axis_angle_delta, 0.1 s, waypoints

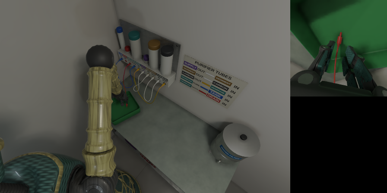R 737 -232 99, 28 -6 -96, 17 99 -1, 30. Base. Camera 18 -454 1174, 57 3 -82, -5 -100 -7

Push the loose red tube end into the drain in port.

position: 0.9 0.1 -1.7; rotation: 0.12 0.71 0.70 3.4
base: 0.0 0.0 0.0
